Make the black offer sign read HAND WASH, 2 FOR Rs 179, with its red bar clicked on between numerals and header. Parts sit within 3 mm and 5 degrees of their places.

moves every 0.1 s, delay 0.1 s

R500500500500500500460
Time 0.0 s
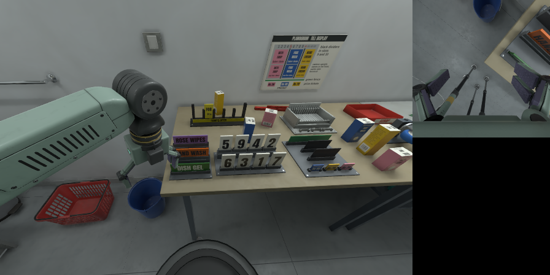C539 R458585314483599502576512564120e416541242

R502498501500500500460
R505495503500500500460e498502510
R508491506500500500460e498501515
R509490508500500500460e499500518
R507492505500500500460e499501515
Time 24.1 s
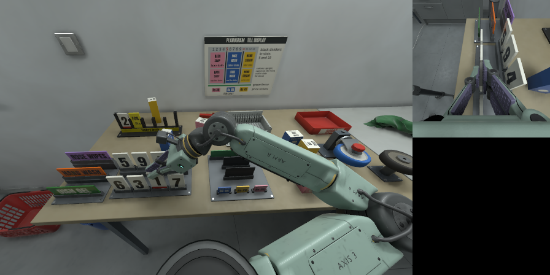C539 R459585316423564497496500600005e583574279

R498452505
R496448511e489469515
R492449520
R488455529
R483469539
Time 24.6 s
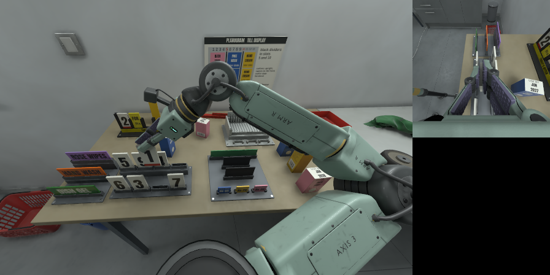C539 R457560322424564497496500600005e578560286

R480482548
R479494552
R479499553
R479501553
R479501554
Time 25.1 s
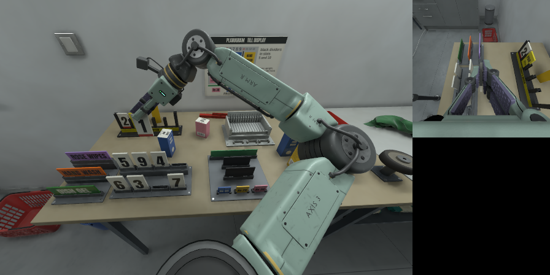C539 R447553347423564496495501600005e564552304

R479502553e469495527
R479502553
R479501554
R479502555
R479503554
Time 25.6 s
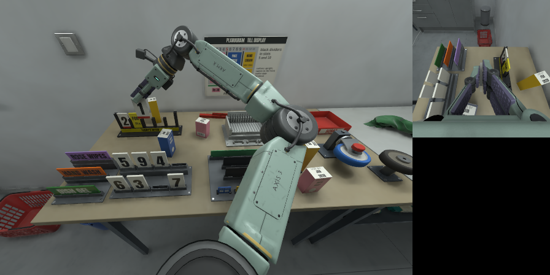C539 R436552374423564496495501600005e546551320

R479504553
R482508547
R485513538
R491517524
R496517511
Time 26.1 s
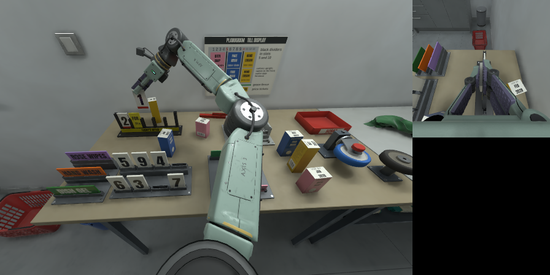C539 R427556397423564496495501600005e524552331

R500511504
hold
hold
hold
R500507500
R499514501
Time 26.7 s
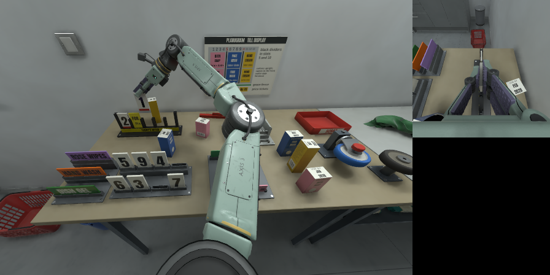C539 R427559398423564497496500600005e523554332

R499521501
R500524500
R500521499
R500517499
R500519500
